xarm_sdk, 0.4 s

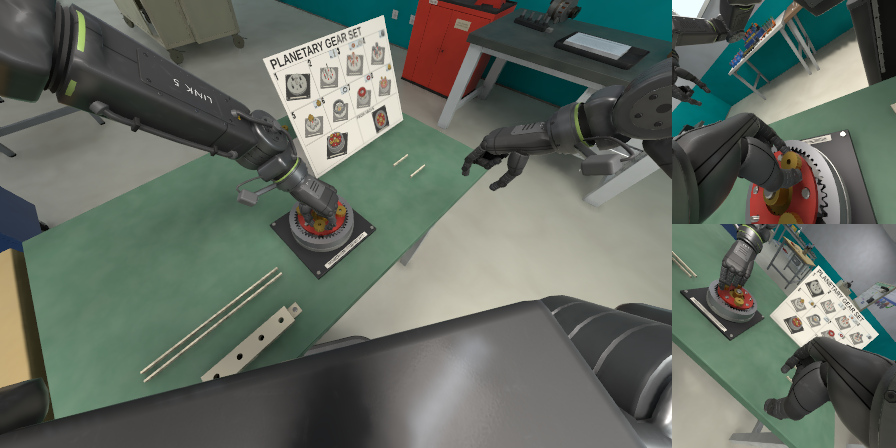R 352 -340 182, 1 0 -100, 82 58 1, 25, tips 12 13 105, 12 66 106, 5 36 62, -9 33 55, -18 33 50. L 377 -41 85, 0 -1 -100, 50 87 -1, 13, tips 14 -20 105, 14 -53 105, 5 -38 52, -8 -36 47, -18 -35 43. Base. Head -13 57. Camera 121 -16 482, 53 -12 -84, -22 -98 0
right.set_servo_cartesian([352.0, -340.2, 181.8, 179.7, 0.3, 125.1])
right.set_gripper_position(264)
right.move_thumb(12.5, 13.4, 104.6)
right.move_index(12.4, 65.8, 105.7)
right.move_middle(5.1, 36.2, 62.1)
right.move_ring(-8.7, 33.5, 55.3)
right.move_little(-18.1, 32.9, 50.2)
left.set_servo_cartesian([377.3, -40.5, 85.2, -179.7, 0.5, 150.1])
left.set_gripper_position(134)
left.move_thumb(13.7, -19.8, 105.0)
left.move_index(13.7, -52.5, 104.6)
left.move_middle(5.3, -37.6, 52.5)
left.move_ring(-8.3, -35.8, 47.0)
left.move_little(-18.3, -35.3, 42.9)
base.move(0.0, 0.0, 0.0)
head.move(-12.5, 56.9)

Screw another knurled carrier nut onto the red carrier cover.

right.set_servo_cartesian([351.7, -341.1, 181.5, 179.6, 0.2, 125.2])
right.set_gripper_position(265)
right.move_thumb(12.6, 13.4, 104.6)
right.move_index(12.4, 65.9, 105.7)
right.move_middle(4.8, 36.8, 61.7)
right.move_little(-17.9, 32.9, 50.3)
left.set_servo_cartesian([379.1, -39.9, 84.0, -180.4, -0.1, 143.6])
left.set_gripper_position(0)
left.move_thumb(12.8, -22.6, 104.8)
left.move_index(13.7, -51.2, 104.8)
left.move_middle(5.3, -37.7, 52.5)
left.move_ring(-8.3, -35.8, 46.8)
left.move_little(-18.0, -35.4, 43.0)
base.move(0.0, -0.1, 0.0)
head.move(-12.3, 56.9)
